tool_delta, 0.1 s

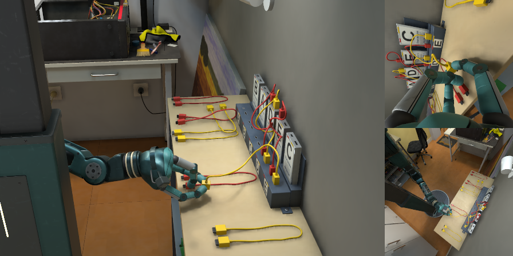R 24 643 913, 89 43 11, -45 86 24, 15, tips 0 22 124, 13 8 150, -9 5 149. Base. Camera 688, 0 48 88, 100 0 0

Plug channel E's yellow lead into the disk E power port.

R504511503504502501497t500500499i480488486m521488484 B500500500
